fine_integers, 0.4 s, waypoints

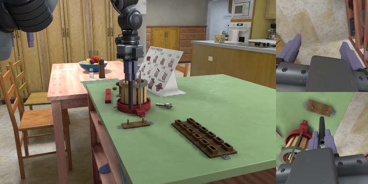R 254 -492 192, 0 0 -100, -83 56 0, 16. L 387 63 298, 0 0 -100, 0 -100 0, 94. Base. Camera -613 -698 380, 94 19 -27, 20 -98 0
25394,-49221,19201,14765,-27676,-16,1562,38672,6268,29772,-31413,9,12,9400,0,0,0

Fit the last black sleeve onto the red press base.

32798,-51341,33758,14769,-27667,-52,0,38676,6253,29798,-31413,9,11,9400,13,7,-2
